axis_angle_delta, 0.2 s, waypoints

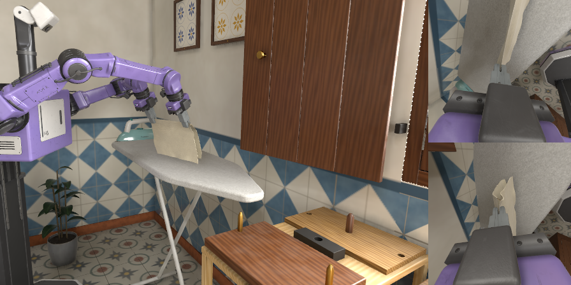R 642 82 307, 30 37 -88, -55 -68 -48, 2. L 482 209 305, 28 37 -88, -55 -69 -47, 3. Base. Camera 738 -1222 476, 2 98 -19, 100 -1 2

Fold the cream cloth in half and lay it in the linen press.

right position: 0.0 -0.1 0.0; rotation: -0.11 0.06 -0.99 0.4; gripper: 0.0
left position: 0.0 -0.1 0.0; rotation: 0.70 0.37 -0.61 0.1; gripper: 0.0
base: 0.1 0.0 -6.4
